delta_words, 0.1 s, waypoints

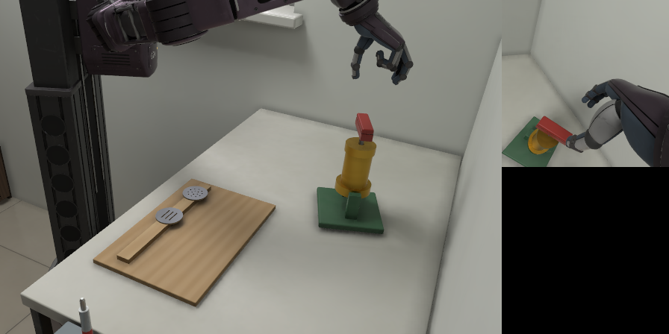R 241 261 818, 1 100 9, 100 0 -9, 58, tips 12 4 104, 20 74 105, 5 74 105, -8 34 55, -18 33 48. Base. Camera 569, 3 49 87, 100 -6 0

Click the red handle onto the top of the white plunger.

R up 1 ccw 1 close 1t500500500i500501500m500500500r500500500l500500501 B500500500
